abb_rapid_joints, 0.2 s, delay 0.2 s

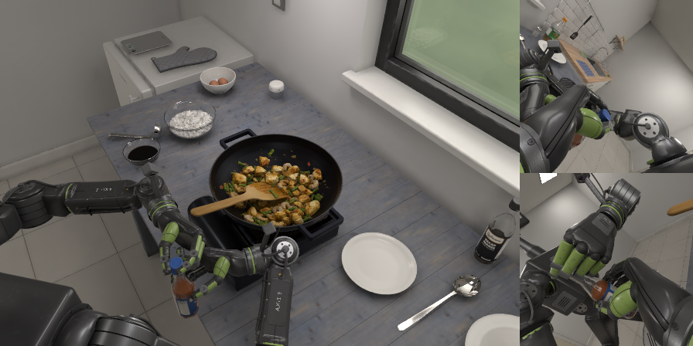R joints 9 38 5 102 -40 113 -157, 246 -237 224, -91 42 0, 42 91 1, 38, tips 14 20 124, 20 72 126, 4 73 126, -13 73 122, -28 68 109. L joints 74 -5 -80 79 -24 57 -170, 224 -235 319, -100 -9 0, -9 100 1, 1, tips 15 -35 124, 17 -58 124, 6 -45 70, -10 -40 64, -22 -39 58. Torso joints 459. Camera -163 -491 984, 70 16 -69, 22 -98 -1
T_ROB_R: MoveAbsJ [9.1,38.1,5.2,102.2,-40.5,112.5,-156.6], vmax, fine, tool0;
T_ROB_R: g_MoveTo 37.9;
T_ROB_R: Set_thumb [14.0,20.0,124.2];
T_ROB_R: Set_index [20.3,72.5,125.6];
T_ROB_R: Set_middle [4.1,73.3,125.7];
T_ROB_R: Set_ring [-13.4,72.9,122.0];
T_ROB_R: Set_little [-27.8,67.8,109.3];
T_ROB_L: MoveAbsJ [73.6,-4.7,-79.5,79.2,-24.2,57.2,-170.0], vmax, fine, tool0;
T_ROB_L: g_MoveTo 1.0;
T_ROB_L: Set_thumb [15.3,-35.3,123.8];
T_ROB_L: Set_index [16.8,-57.9,124.1];
T_ROB_L: Set_middle [6.1,-44.7,70.4];
T_ROB_L: Set_ring [-9.8,-40.1,63.9];
T_ROB_L: Set_little [-21.7,-39.3,58.0];
Set_torso [459.4];

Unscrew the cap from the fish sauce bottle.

T_ROB_R: MoveAbsJ [4.4,38.6,10.3,104.8,-41.6,108.7,-156.7], vmax, fine, tool0;
T_ROB_R: g_MoveTo 23.3;
T_ROB_R: Set_thumb [19.2,68.6,101.8];
T_ROB_R: Set_index [19.9,45.2,116.4];
T_ROB_R: Set_middle [4.7,57.4,120.3];
T_ROB_R: Set_ring [-12.9,65.6,120.6];
T_ROB_R: Set_little [-27.9,68.3,109.4];
T_ROB_L: MoveAbsJ [73.1,-1.7,-79.8,85.2,-25.6,49.6,-168.1], vmax, fine, tool0;
T_ROB_L: g_MoveTo 0.0;
T_ROB_L: Set_thumb [21.8,-81.0,95.2];
T_ROB_L: Set_index [24.9,-20.3,98.8];
T_ROB_L: Set_middle [6.1,-46.1,65.7];
T_ROB_L: Set_ring [-9.7,-40.0,59.2];
T_ROB_L: Set_little [-20.3,-40.4,55.2];
